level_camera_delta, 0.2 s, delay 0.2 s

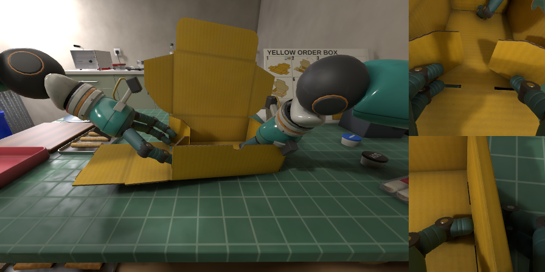R 142 214 348, -7 79 61, 99 -3 15, 6, tips 0 -11 126, 12 12 130, -12 12 126. L -77 164 293, 76 62 18, 24 -1 -97, 81, tips 0 50 145, 12 -48 147, -12 -49 147. Base. Head 0 26. Camera 219, 0 43 90, 100 0 0

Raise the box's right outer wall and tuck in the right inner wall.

R501518501501500502494t500504499i500494498m500495502 L463446500500500500496t500499500i500500500m500501500 B500500500 E501500
